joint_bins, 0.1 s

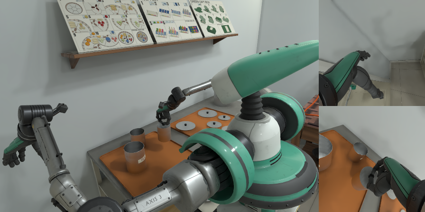R joints 120 32 -106 107 -110 70 -103, 533 -31 177, 2 -1 -100, 100 6 2, 3, tips 18 34 106, 18 59 109, 7 45 63, -10 43 56, -22 42 51. L joints 75 88 -38 90 69 -87 29, 469 575 293, 1 0 -100, -85 -53 -1, 96, tips 15 21 118, 21 -114 119, 4 -115 120, -12 -115 117, -28 -112 97. Torso joints 239. Base. Camera -188 558 664, 73 -58 -37, -64 -76 -7

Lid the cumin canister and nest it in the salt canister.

127 116 131 107 133 128 119 0 128 128 128 128 128 128 128 128 128 128 128 128 128 128 128 128 129 128 128 129 128 128 255 128 128 128 128 128 128 128 128 128 128 128 128 128 128 128 128 128 128 128
